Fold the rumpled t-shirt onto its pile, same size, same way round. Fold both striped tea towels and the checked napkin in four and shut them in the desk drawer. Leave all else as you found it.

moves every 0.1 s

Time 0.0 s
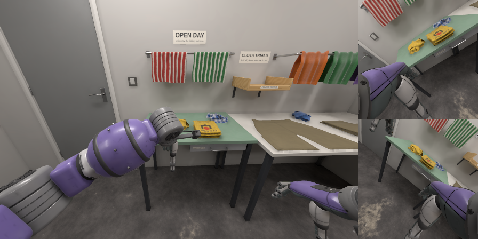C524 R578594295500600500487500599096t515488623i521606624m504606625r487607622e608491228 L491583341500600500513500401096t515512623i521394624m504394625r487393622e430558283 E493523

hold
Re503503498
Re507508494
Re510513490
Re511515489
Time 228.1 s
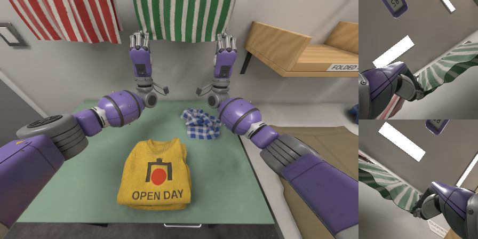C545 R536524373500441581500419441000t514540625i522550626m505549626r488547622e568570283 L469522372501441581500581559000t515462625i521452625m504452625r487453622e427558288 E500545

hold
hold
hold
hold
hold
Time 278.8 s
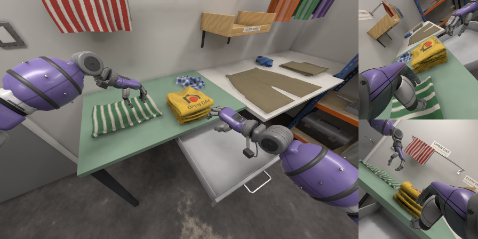C545 R536595336464579550451439562043t515518624i521576625m504576625r487577622e606577238 L451583356502600502425503433044t515482624i521424625m504424625r488423622e398544275 E500545

R459487488491488492500 L500502497500503501500
R460488486491488492500 L500501497499503500500
R463490485490488492500 L500501497499502500500
R467492484491488492500 L500502497500502500500
R471493485493487493500 L500502498500502500500
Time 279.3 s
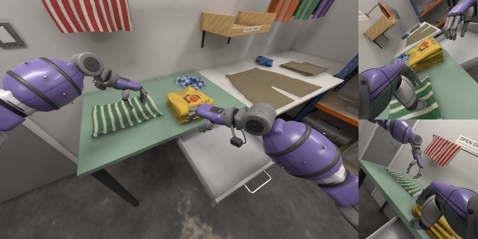C545 R514590327470592526428460557043t515518624i521576625m504576625r487577622e599577254 L451584355501600501422501437044t515482624i521424625m504424625r488423622e398544275 E500545

R474495485496486493500 L500501498500502500500
R476496486497485493500 L500501498500502500500
R476496486498484493500 L500501498500502500500
R476495486498484493500 L500501498500502500500
R476496486498485493500 L500501498499502500500
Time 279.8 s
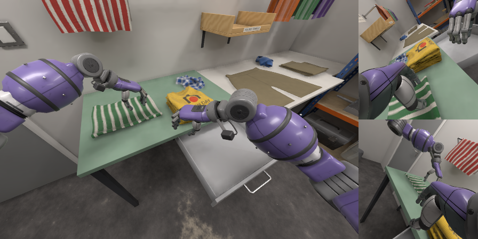C545 R501587319477596513410474536043t515518624i521576625m504576625r487577622e591574267 L451584354501600501420501440044t515482624i521424625m504424625r488423622e398545275 E500545

R477496487498485492500 L500501497
R477497487498485492500 L500501498500502501500
R478497487498485493500 L500502498500502501500
R478498486498485493500 L500501498500502500500
R478498487498485493500 L500501498500502500500
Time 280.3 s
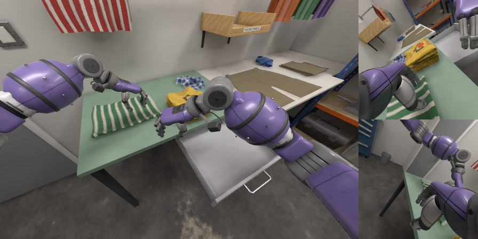C545 R489586312489599505401488510043t515518624i521576625m504576625r487577622e579570278 L451585352500600500418500443044t515482624i521424625m504424625r488423622e398545275 E500545

R479498487498485493500 L500501498
R480498487498485493500 L500501498499502500500
R484499490498487494500 L500501499
R488500493499491496500 L500501499500501500500
R494500496
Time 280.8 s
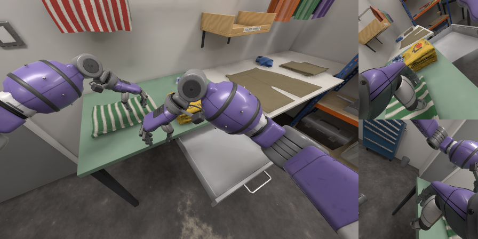C545 R481585306499600500401499486043t515518624i521576625m504576625r487577622e567566286 L451586352500600500417500445044t515482624i521424625m504424625r488423622e398545275 E500545

R498500499500499499500
R501500500
hold
B501500500
B507504502
